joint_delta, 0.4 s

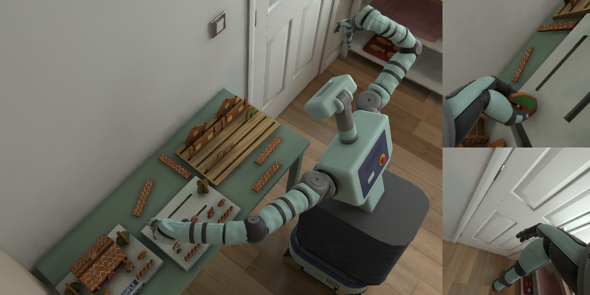R joints 111 122 -35 118 157 -142 112, 379 -410 295, 0 0 -100, 87 -50 0, 81, tips 13 -10 103, 18 89 104, 3 90 105. L joints 119 106 -113 56 157 -67 -28, 546 656 69, 0 0 -100, -99 13 0, 20, tips 12 -23 105, 17 -55 106, 3 -56 106. Torso joints 79. Base. Camera -87 1036 1647, 35 -43 -83, -81 -58 -4

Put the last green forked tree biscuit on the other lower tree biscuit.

L593538582590358406686501t500501500i500500500m500500500 B500500500
